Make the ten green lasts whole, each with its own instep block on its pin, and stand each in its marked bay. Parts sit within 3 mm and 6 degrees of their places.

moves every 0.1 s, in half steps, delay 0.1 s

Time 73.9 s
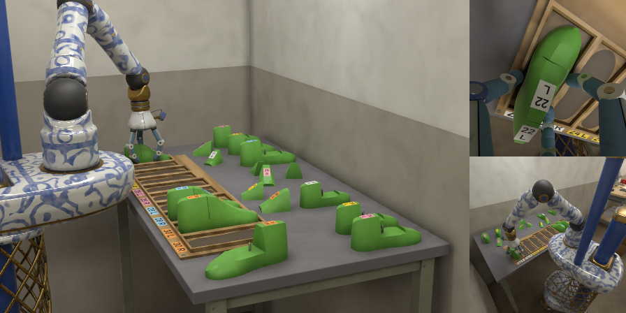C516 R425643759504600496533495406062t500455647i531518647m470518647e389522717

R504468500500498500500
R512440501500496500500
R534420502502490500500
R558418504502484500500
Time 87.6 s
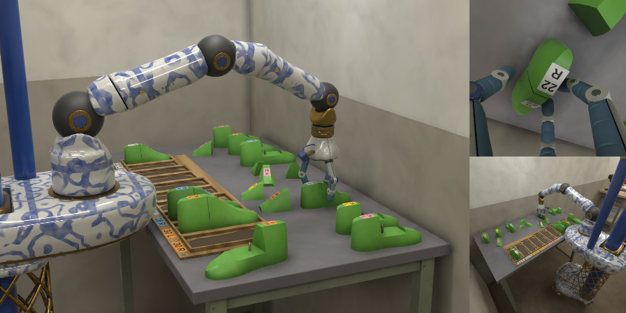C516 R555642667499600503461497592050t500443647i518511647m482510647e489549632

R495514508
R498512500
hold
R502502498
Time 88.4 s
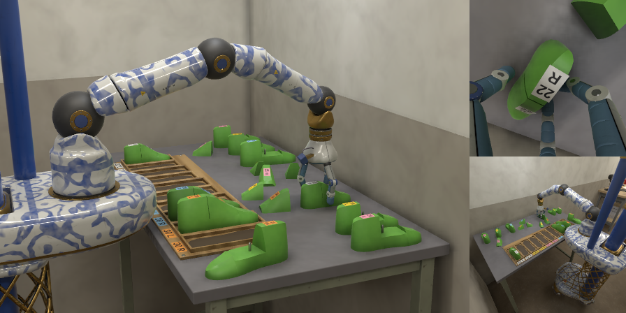C516 R554645668500600500459500591048t500446647i518511647m482510647e489551634

Rt500510502
Rt500516498
Rt500519496i500499499
Ri501498499m500497499
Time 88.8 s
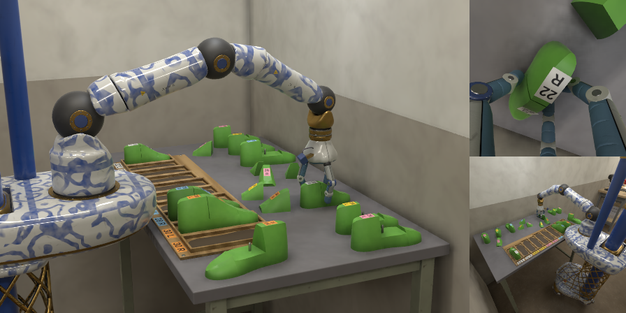C516 R554645668500600500459500591041t500459648i518513647m482514647e489551634

Ri501494498m499494499
Ri501490498m500490498
Ri499489498m501489498
Ri497489498m503489498
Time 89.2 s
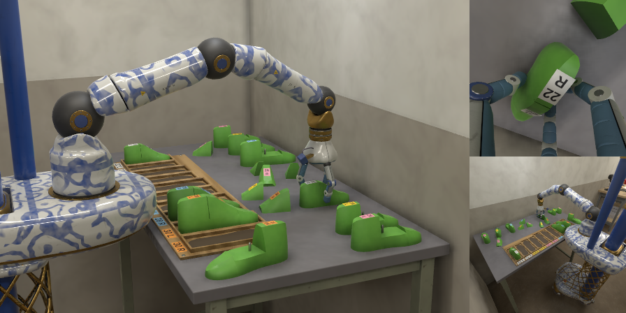C516 R554645668500600500459500591041t500460647i519513647m482514647e489551634

hold
hold
R487470509
R472438519
R448410535
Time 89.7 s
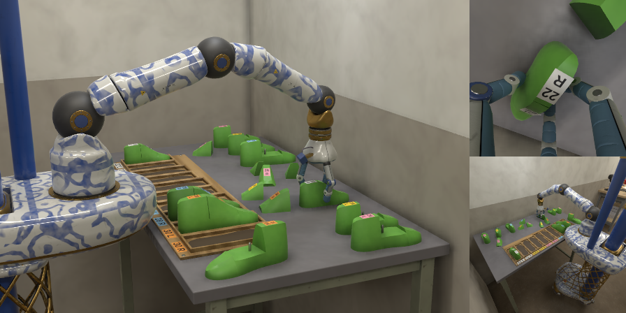C516 R553643669500600500459500591041t500459647i518512647m483513647e488549634

R426402548
R407426560
R399462564
R396486565
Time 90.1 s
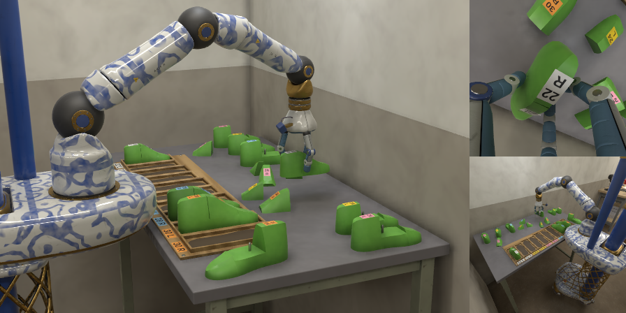C516 R536624680501600500459500591041t500459647i518512647m483513647e474528637

R396494567500502502500
R394498567
R394498567
R396498567
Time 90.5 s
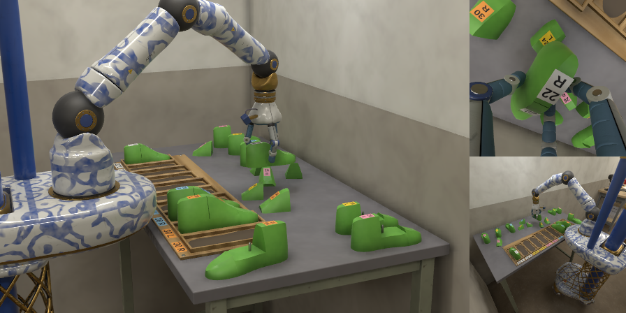C516 R513624694500600500460500592041t500459647i518512647m483513647e464522644

R396498567
R396498565
R396498565
R396498565
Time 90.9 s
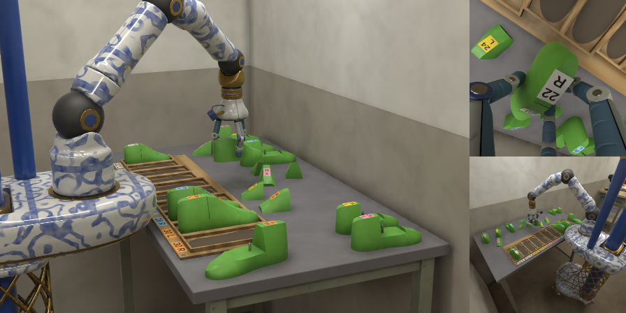C516 R491624709500600500460500592041t500459647i518512647m483513647e454519651

R396498565500502502500
R396498565
R396498565
R396498565
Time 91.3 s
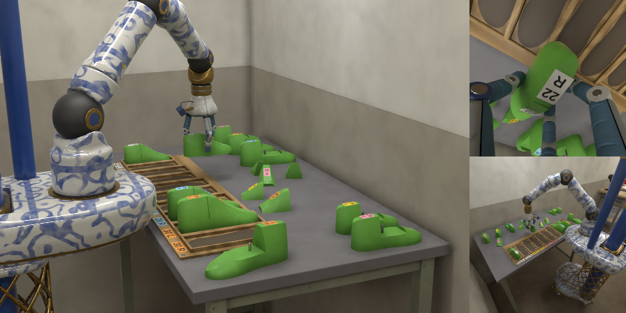C516 R468624723500600500461500592041t500459647i518512647m483513647e445520659

R396498565
R396498565
R397498563
R403498560500502500500
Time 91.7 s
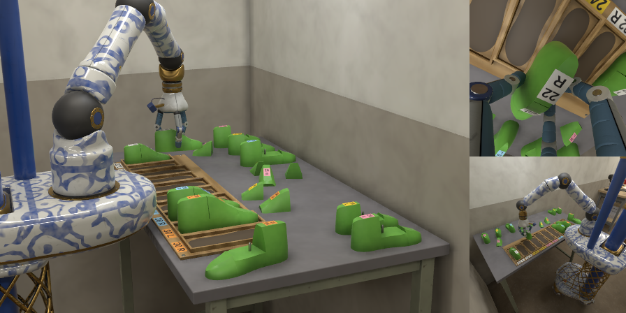C516 R446624737500600500461500592041t500459647i518512647m483513647e435525668

R416500553
R440500538502500500500
R461500522
R483498510
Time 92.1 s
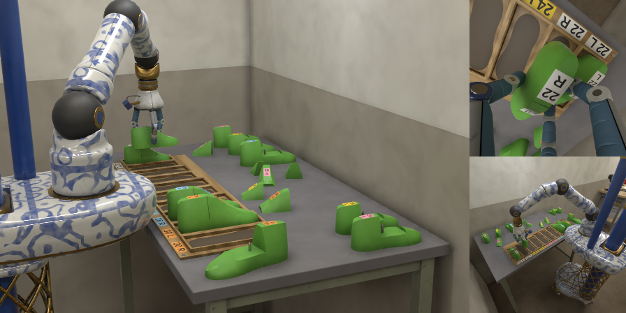C516 R431624747500600500462500592041t500459647i518512647m483513647e429529673

hold
hold
hold
hold
